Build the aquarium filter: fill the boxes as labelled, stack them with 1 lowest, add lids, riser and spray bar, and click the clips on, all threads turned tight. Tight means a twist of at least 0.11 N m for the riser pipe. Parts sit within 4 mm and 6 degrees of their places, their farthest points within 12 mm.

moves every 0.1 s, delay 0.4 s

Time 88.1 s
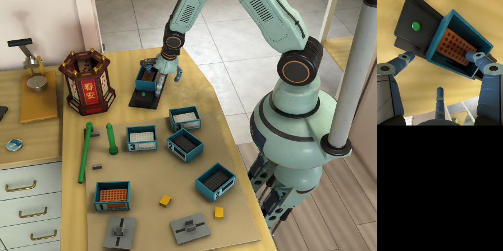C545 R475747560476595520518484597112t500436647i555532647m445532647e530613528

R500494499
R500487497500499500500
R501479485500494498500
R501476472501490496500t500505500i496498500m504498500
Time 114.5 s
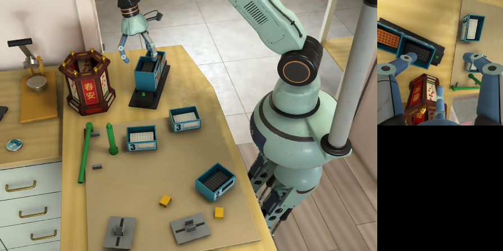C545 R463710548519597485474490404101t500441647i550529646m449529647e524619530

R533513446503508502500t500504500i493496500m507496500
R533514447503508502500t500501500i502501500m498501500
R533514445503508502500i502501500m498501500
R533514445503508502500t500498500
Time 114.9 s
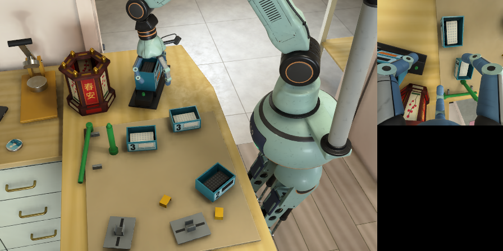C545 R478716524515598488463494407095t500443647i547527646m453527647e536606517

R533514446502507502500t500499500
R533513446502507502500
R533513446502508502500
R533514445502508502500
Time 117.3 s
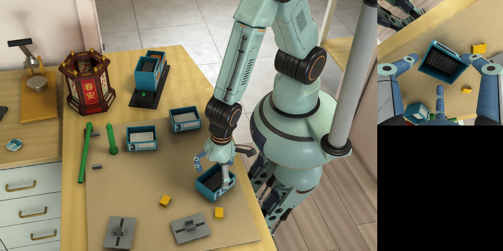C545 R525743445500600500428500430095t500444647i548528647m452528647e551603476

hold
hold
Rt500506500i495497500m505497500
Rt500512500i490494500m510494500
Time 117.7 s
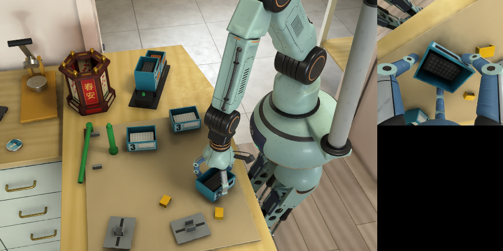C545 R525749445500600500428500430095t500444647i548528647m452528647e547607472

Rt500512500i490494500m510494500
Rt500507500i501500500m500501500
Rt500503499i493497499m507497499
Rt500508499i485492498m514492498
Rt500510498i479489496m520488496
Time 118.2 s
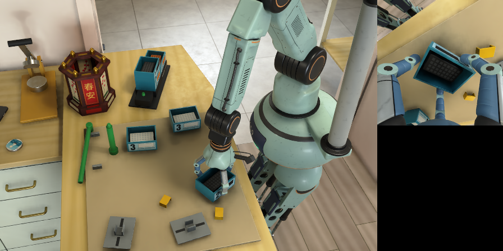C545 R525749445500600500428500430086t500450647i545526647m455526647e547607472

Rt500511498m520490497
Ri481492497m520492497
hold
hold
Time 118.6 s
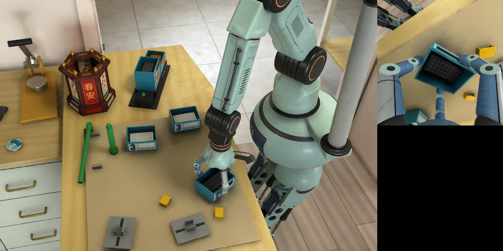C545 R525749445500600500428500430082t500453646i544525646m456525647e547607472

R499493501
R497486505
R491480517499498500500
R484476529500496500500
R477477540500495500500i480493497m520493497
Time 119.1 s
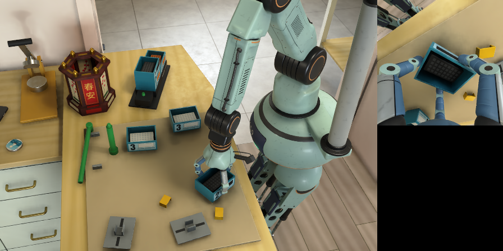C545 R525749445500600500428500430080t500454646i543524646m457524646e547607472

R474481546500495500500
R471483551500494500500
R469483555501493500500
R468484556501493500500
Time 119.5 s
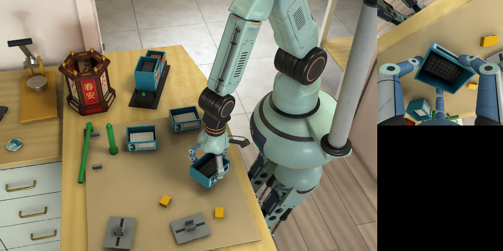C545 R520740454500600500431499427080t500454646i543524646m457524646e550602480

R468483558501493500500
R468483560501493500500
R470484559501492501500
R472483561501492501500i479493497m521494497
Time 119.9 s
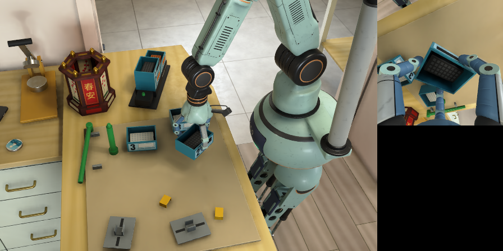C545 R507732477500600499439499421080t500454646i543524646m457524647e552598494

R474483561501493500500
R475483562501493500500
R476484563501493500500
R478484564501493500500
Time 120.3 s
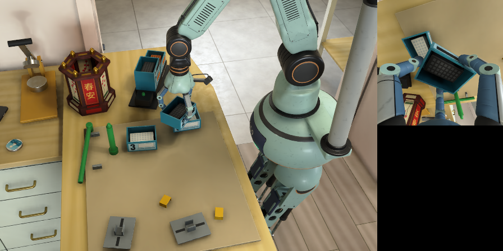C545 R494725502500600498448499415080t500455646i543524646m457524647e551597504

R481484564501492501500t500508499i479494497
R482484564501492501500
R484484564502493500500
R485484565502493500500
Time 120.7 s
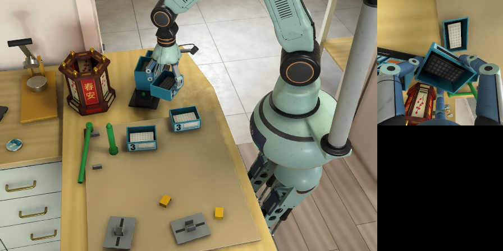C545 R484718529500600498458499409080t500455646i543525647m457525647e548599513

R485484564501493500500
R486487563500493500500
R487493560501493500500
R488508556501494501500
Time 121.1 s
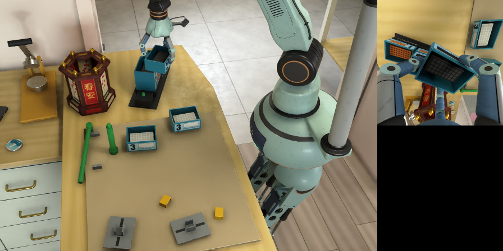C545 R476710558500600499469499405080t500455646i543525647m457525647e543603523

R490525548501495501500
R493538532501497500500
R496543516501498500500
R498534504t500507499i478494496m521494497
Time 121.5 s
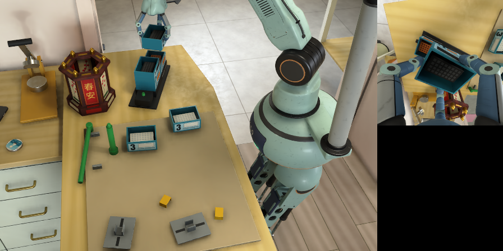C545 R471706585500600499479499402080t500455646i543525647m457525647e537610536

R500521500
R501511499
R500506499i479495496
hold
